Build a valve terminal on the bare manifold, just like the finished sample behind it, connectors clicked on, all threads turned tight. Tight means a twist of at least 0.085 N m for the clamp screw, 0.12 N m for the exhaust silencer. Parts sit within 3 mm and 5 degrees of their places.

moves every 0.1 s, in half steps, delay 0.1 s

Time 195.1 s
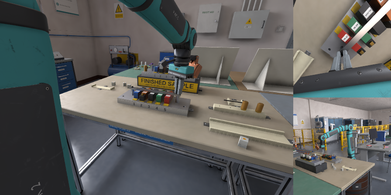C523 R542557397500600500464500593008

R500498500499634497500
R500498500500634500500
R500498500500634500500
R500498500500634500500
R499498498500634500500
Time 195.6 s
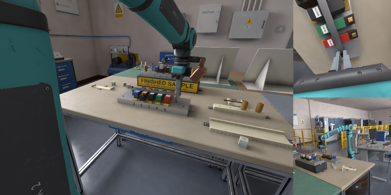C523 R542557397500600500563500578008

R499496498500634500500
R498496499500636500500
R498496499500636500500
R499496498500626500500
R498496498500588500500
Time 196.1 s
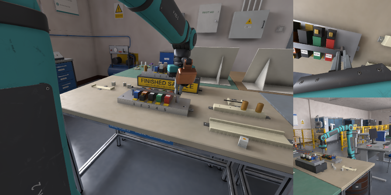C523 R542557397500600500599500485008

hold
hold
hold
hold
R497496499500500500510
R497496499500500500509
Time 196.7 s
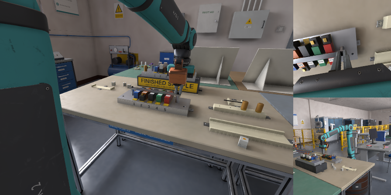C523 R542557397500600500594500467008

hold
R499498498
R499500498500474500500
R499498498500430500500
R499498498500390500500
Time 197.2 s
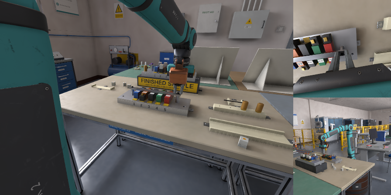C523 R542557397500600500598500482017

R500498498500370500500
R500498498500366500500
R498498500500366500500
R498498499500366500500
R498498499500366500500
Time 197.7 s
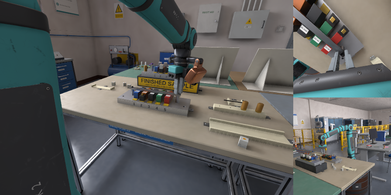C523 R542557397500600500567501574017

R499498499501366499500
R499496498502366499500
R497496499502366499500
R500498498500366500500
R498498500500366500500
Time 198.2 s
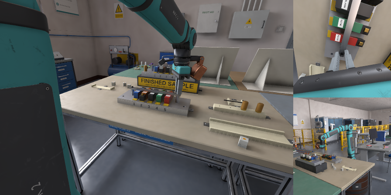C523 R542557397500600500469500595017

R499498497500366500500
R498496499500366500500
R500498497500366500500
R500498500501366502500
R499498498503366501500
